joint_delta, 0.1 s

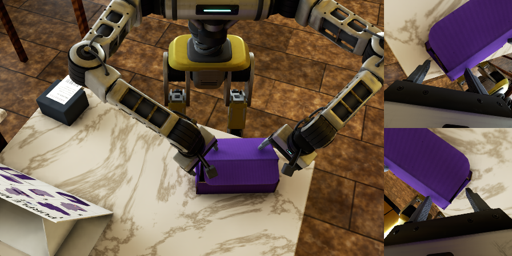R joints 91 23 -104 83 -64 74 9, 435 -38 120, -28 25 -93, 65 -66 -38, 82. L joints 88 43 -99 91 -69 79 2, 430 161 120, -26 -27 -93, -61 -70 37, 83. Torso joints 423. Base. Camera 984 -91 987, -61 2 -80, 1 100 2

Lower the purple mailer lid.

R477494493468486490475504 L476493494469486484476503 B500500500
